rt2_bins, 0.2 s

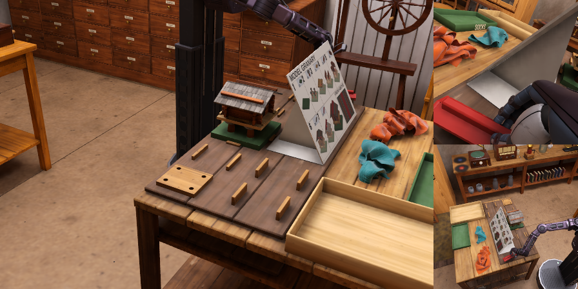R 654 -111 76, 32 12 -94, 34 -94 0, 8, tips 12 25 104, 20 45 105, 5 46 105, -8 34 52, -18 34 47. Base. Camera 1335 -1753 778, -53 70 -49, 79 62 3

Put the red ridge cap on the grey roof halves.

0 107 131 156 128 128 144 255 128 128 128 128 128 128 128 128 128 128 128 127 128 128 128 128 128 128
